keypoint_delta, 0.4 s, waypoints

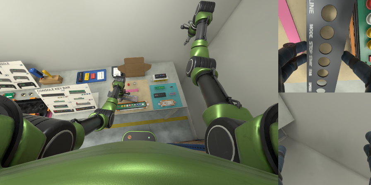R 374 526 753, 14 71 69, 14 -71 69, 126, tips 0 -75 146, 12 74 147, -12 74 147. L -161 940 405, 2 99 14, -20 14 -97, 52, tips 0 35 145, 12 -34 146, -12 -34 146. Camera 1014, 0 90 43, 100 0 0

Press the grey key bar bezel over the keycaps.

R500500500t500500500i500500500m500500500 L514489485480498528529503471t500484496i500513497m500513497
